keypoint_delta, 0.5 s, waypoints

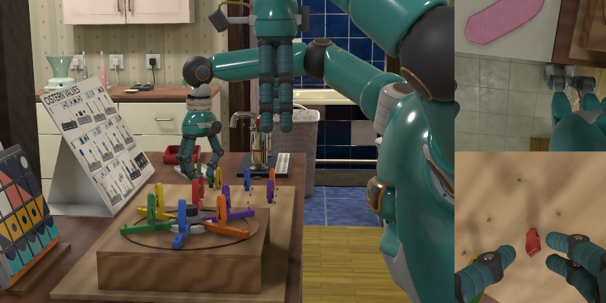R -66 394 1647, 1 100 0, -81 1 -59, 27, tips 0 -22 145, 12 22 146, -12 22 147. L 60 142 925, 0 100 0, 5 0 100, 126, tips 0 75 145, 12 -74 147, -12 -74 147. Base. Camera 466, 0 20 98, 100 2 0

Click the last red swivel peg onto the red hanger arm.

R500510500485500489515500511t500510500i500491500m500491500 L500501500 B500500500
